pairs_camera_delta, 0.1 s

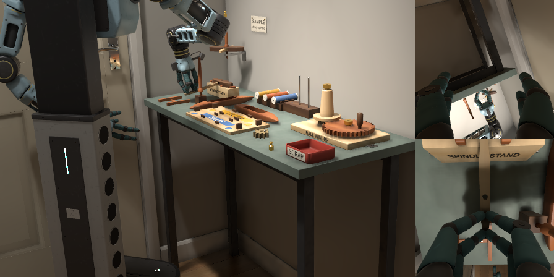R -70 -194 2270, 20 91 35, 46 23 -86, 0, tips 19 -7 128, 19 9 129, -19 7 128, -19 -5 128. L -314 -50 2195, 72 -3 69, -60 -53 60, 112, tips 19 66 131, 19 -66 131, -19 -66 131, -19 66 131. Base. Camera 1307, -5 -96 -29

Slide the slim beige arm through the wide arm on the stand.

R: position x=+9 y=+1 z=+5 rotation rx=+0.2 ry=+0.4 rz=-0.3 thumb thumb_x=+0 thumb_y=+19 thumb_z=-11 index index_x=+0 index_y=-31 index_z=-21 middle middle_x=+0 middle_y=-28 middle_z=-20 ring ring_x=+0 ring_y=+28 ring_z=-20 | L: position x=+0 y=+0 z=+0 rotation rx=+0.0 ry=+0.0 rz=+0.1
